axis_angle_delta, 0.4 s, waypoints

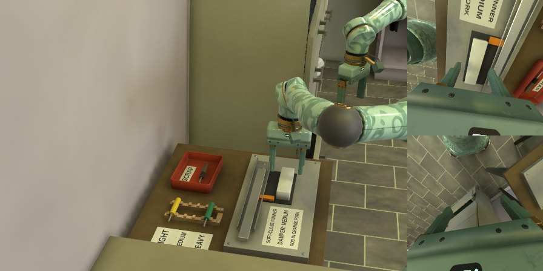R 412 4 149, 0 0 -100, 0 100 0, 110. L 388 369 86, 0 0 -100, 88 47 0, 63. Base. Camera -428 1695 981, 57 -68 -46, -76 -65 2

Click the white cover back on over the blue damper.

right position: 0.0 0.0 0.0; rotation: -0.31 -0.95 -0.07 0.1
left position: -1.4 3.6 4.5; rotation: 0.41 0.68 0.61 0.1
base: 0.0 0.0 0.0
